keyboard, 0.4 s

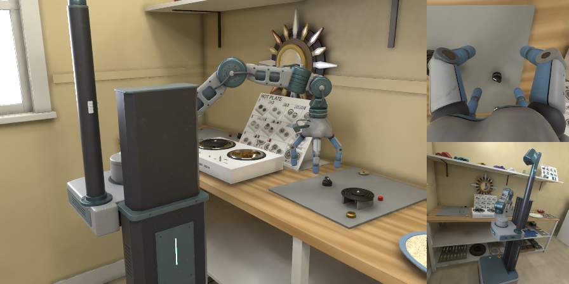R 345 403 1256, 0 100 0, 23 0 97, 122, tips 0 -71 157, 70 0 158, 0 71 157, -70 0 158. Base. Camera 505, 0 25 97, 100 2 0

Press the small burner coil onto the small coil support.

B -105 0 0.1
